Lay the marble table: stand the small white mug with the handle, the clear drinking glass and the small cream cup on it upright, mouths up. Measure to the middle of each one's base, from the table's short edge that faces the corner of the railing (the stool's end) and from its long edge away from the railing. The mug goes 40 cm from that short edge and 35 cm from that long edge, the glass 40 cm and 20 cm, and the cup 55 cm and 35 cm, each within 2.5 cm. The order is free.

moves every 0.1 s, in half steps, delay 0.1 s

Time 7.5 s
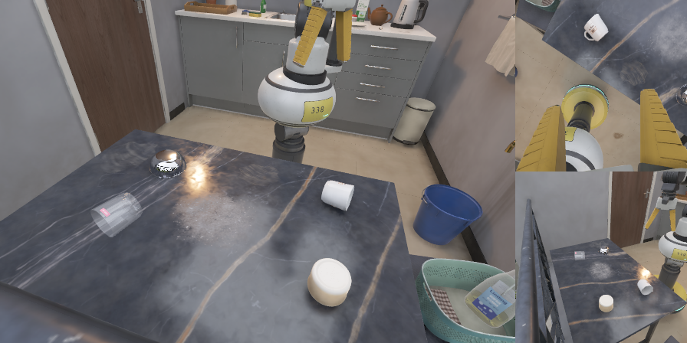C537 R545540418500600500412500453111e556437520

hold
R506502492502498501500
R512504479505494503500
R521522459510488507500
R530546438514482507500
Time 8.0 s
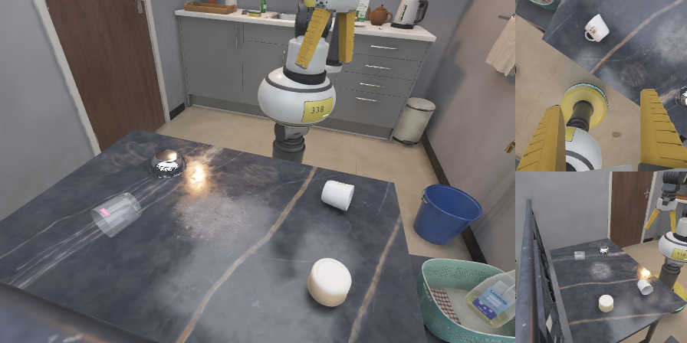C537 R547541416498600502413500450111e555437517

R536564427516478509500
R538570427518478510500
R539574430516478511500
R535574432515480510500
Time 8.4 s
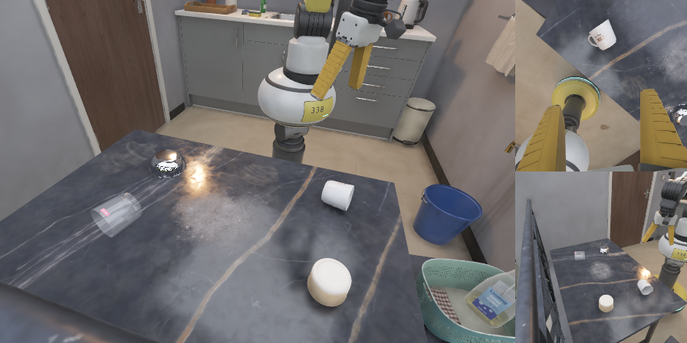C537 R554554401490599514422501438111e556441492

R534576433516480509500
R533578435516480509500
R533582435515478510500
R532584437515478510500
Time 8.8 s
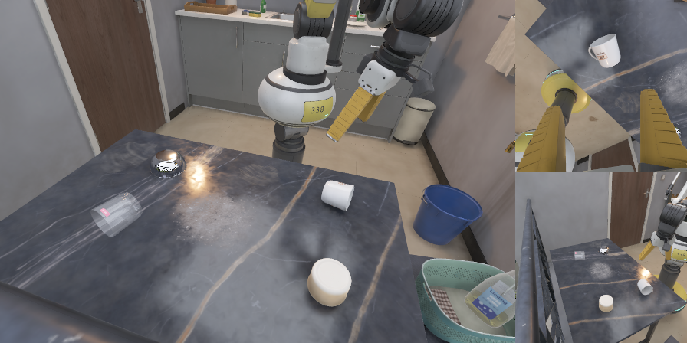C537 R561570387480595523432504427111e562454468

R528584442516478509500
R525590447518478510500
R515576461513482509500
R508556478510486507500
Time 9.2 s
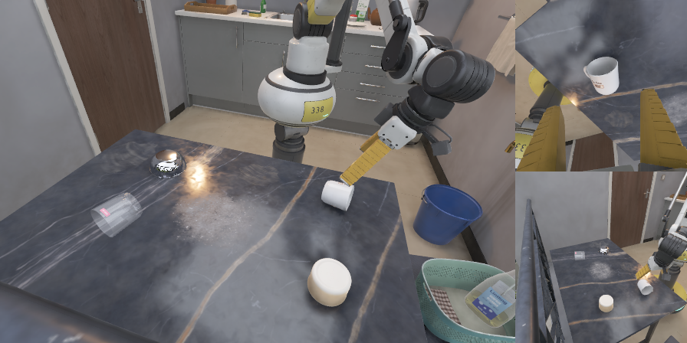C537 R566588375469590531444509418111e569474449

R501528496505492503500
R500512500502496501500
hold
hold
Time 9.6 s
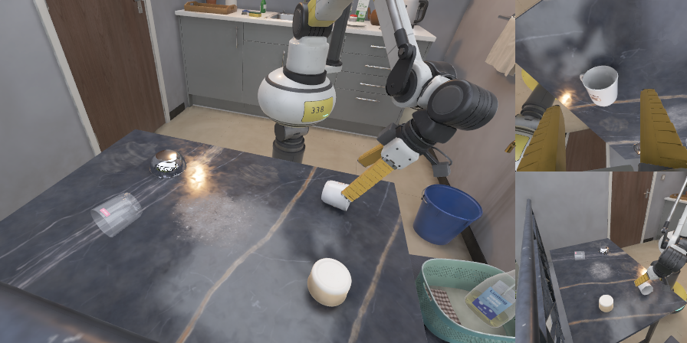C537 R567594374466588532448511415111e571483443

hold
R498504499
R493524503
R490546508
R488564511
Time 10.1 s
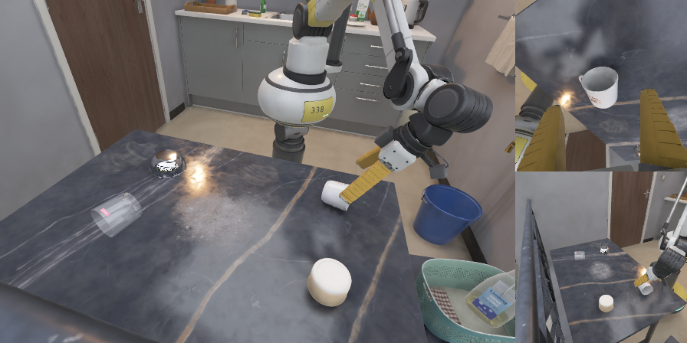C537 R566597374466588532448511415111e571483443

R488568511
R489554509
R493534507
R498514503
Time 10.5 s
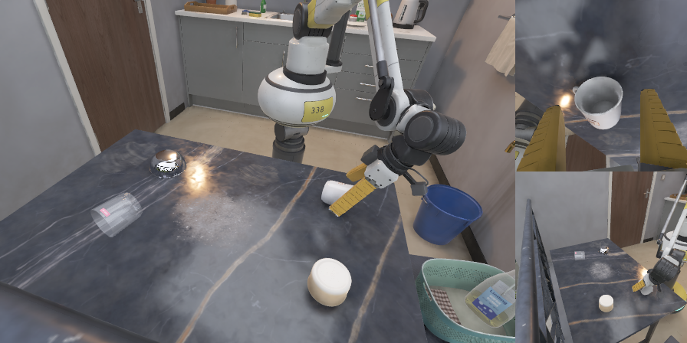C537 R563609376466588532448511415111e571490439

R500504500
hold
R500500500500500500460
R500500500500500500460
R500500500500500500460
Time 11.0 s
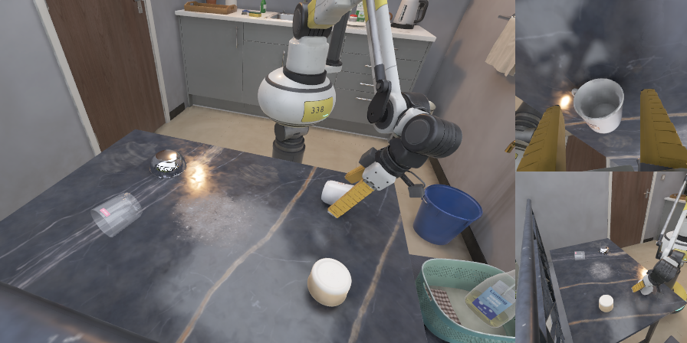C537 R563611377466588532448511415111e571491439

hold
R500500500500500500460
R500500500500500500460
R500500500500500500460
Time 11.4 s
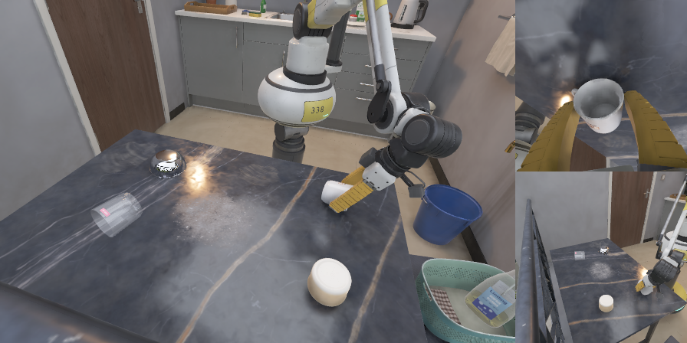C537 R563611377466588532448511415071e571491439

R500500500500500500460
R500500500500500500460
R500500500500500500490
R500490500500500500490
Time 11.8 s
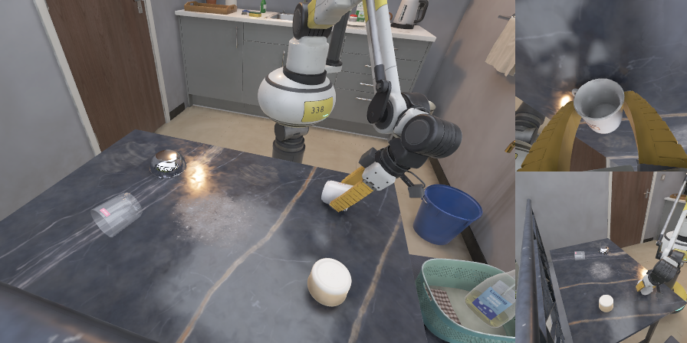C537 R563611377466588532448511415064e571491439

R500474500500500500490
R500454500
R500442500
R500450500
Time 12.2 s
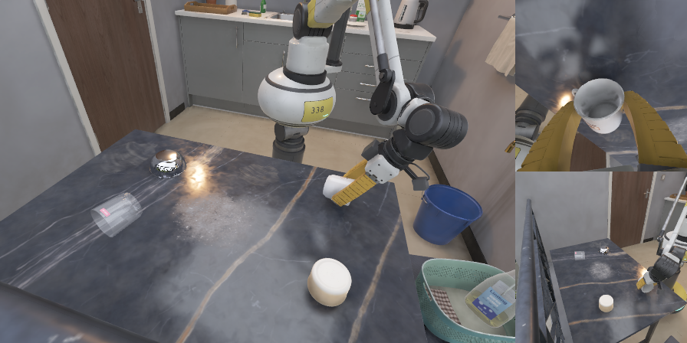C537 R563604377466588532448511415064e570487440

R500474500
hold
hold
hold
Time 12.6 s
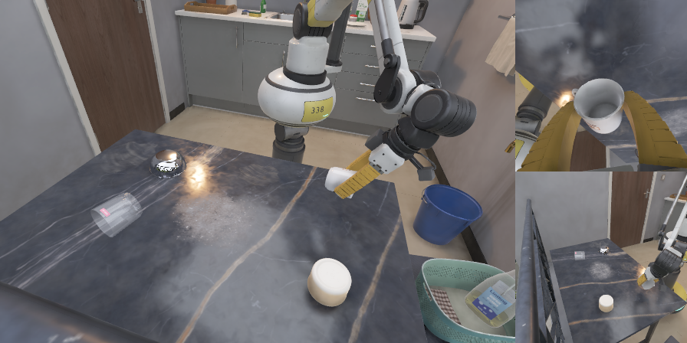C537 R563599377466588532448511415064e570483443

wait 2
R494492498495504497500
R486484493486508493500
R467480487477512487500
R454482483473516483500
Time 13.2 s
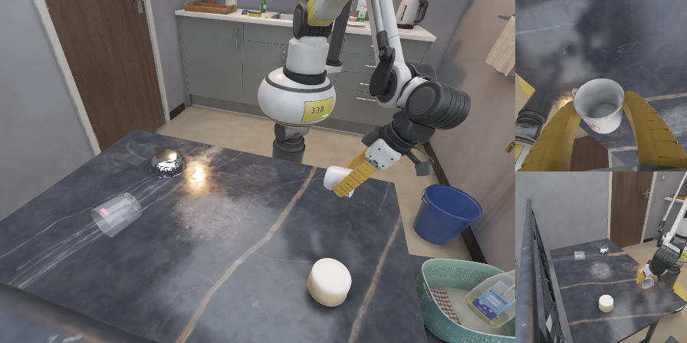C537 R561597376470591528445507417064e568480444

R444486479471518482500
R444488476468518483500
R444492476468518483500
R441494476468518483500
